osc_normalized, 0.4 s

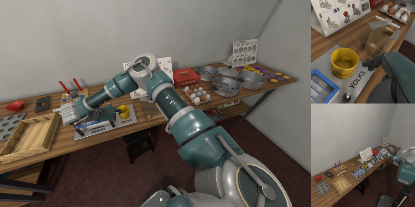R 585 -41 140, 35 -1 -94, -1 -100 0, 96, tips 15 -9 124, 24 104 125, 6 104 125, -10 40 66, -22 39 59. Base. Head -35 45. Camera 122 -47 627, 58 -40 -71, -57 -82 0

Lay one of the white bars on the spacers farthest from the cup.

[-0.044, -0.536, 0.243, 0.009, 0.092, -0.030, -0.18, 0.001, 0.104, 0.002, -0.001, -0.106, 0.002, 0.000, -0.101, 0.000, 0.000, 0.000, 0.000, 0.000, 0.000, 0.000, 0.000, 0.000, 0.000, 0.000, 0.000]
